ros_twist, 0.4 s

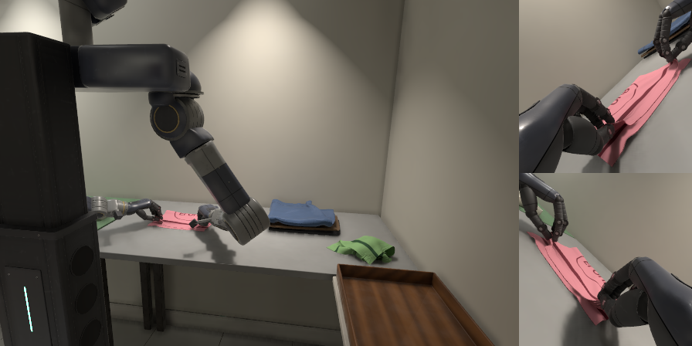R 465 -124 805, 48 38 -79, 62 49 62, 0, tips 15 54 118, 19 58 125, 4 57 124, -13 53 121, -28 55 109. L 489 83 804, 46 -41 -78, -59 52 -62, 0, tips 18 -48 121, 22 -61 126, 4 -57 125, -12 -52 122, -28 -54 109. Base. Camera -603 -515 1259, 97 14 -21, 15 -99 2

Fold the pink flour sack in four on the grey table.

right_twist: {linear: {x: -0.001, y: 0.000, z: 0.006}, angular: {x: 0.00, y: 0.00, z: 0.00}}
right_gripper: {position: 0.016}
right_thumb: {thumb_x: -0.007, thumb_y: -0.082, thumb_z: 0.029}
right_index: {index_x: 0.003, index_y: 0.043, index_z: 0.015}
right_middle: {middle_x: -0.001, middle_y: 0.027, middle_z: 0.008}
right_ring: {ring_x: 0.000, ring_y: 0.018, ring_z: 0.000}
right_little: {little_x: 0.000, little_y: 0.017, little_z: 0.000}
left_twist: {linear: {x: 0.001, y: -0.002, z: 0.007}, angular: {x: 0.00, y: 0.00, z: 0.00}}
left_gripper: {position: 0.016}
left_thumb: {thumb_x: -0.009, thumb_y: 0.087, thumb_z: 0.031}
left_index: {index_x: 0.002, index_y: -0.047, index_z: 0.016}
left_middle: {middle_x: -0.001, middle_y: -0.032, middle_z: 0.009}
left_ring: {ring_x: 0.000, ring_y: -0.020, ring_z: 0.000}
left_little: {little_x: 0.000, little_y: -0.020, little_z: 0.000}
cmd_vel: {linear: {x: 0.000, y: 0.000}, angular: {z: 0.000}}
